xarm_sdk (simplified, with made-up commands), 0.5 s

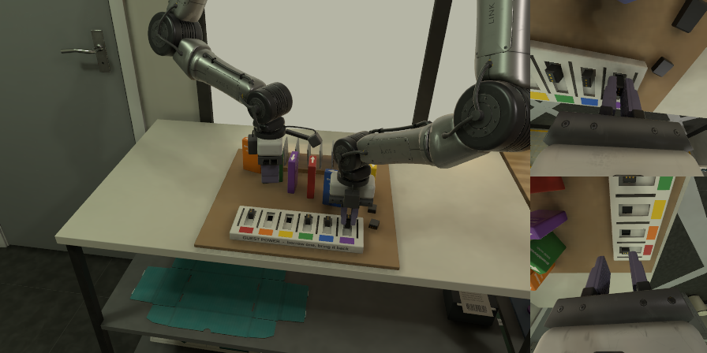R 173 -88 145, 0 0 -100, 82 57 0, 32. L 110 89 56, 0 0 -100, -43 90 0, 11. Base. Camera 887 405 692, -69 -49 -54, -57 82 -1
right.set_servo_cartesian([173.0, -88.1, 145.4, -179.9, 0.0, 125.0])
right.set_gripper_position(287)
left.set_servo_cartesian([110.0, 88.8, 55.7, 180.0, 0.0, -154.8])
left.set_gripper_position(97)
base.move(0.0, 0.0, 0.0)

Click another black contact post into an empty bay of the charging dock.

right.set_servo_cartesian([172.7, -88.0, 145.4, -179.9, -0.1, 125.0])
left.set_servo_cartesian([111.1, 86.6, 48.4, 180.1, 0.1, -154.8])
left.set_gripper_position(0)
base.move(0.0, 0.1, 0.0)
